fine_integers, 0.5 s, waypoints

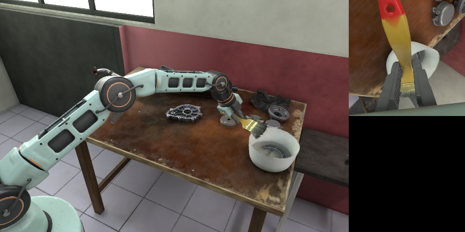R 230 -829 145, -9 -53 -84, 34 -81 47, 17. Camera -526 -316 787, 79 -24 -57, -30 -95 -1
22992,-82933,14476,25624,4168,-2483,1671

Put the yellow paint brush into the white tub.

18071,-89670,14870,24186,604,-1064,0
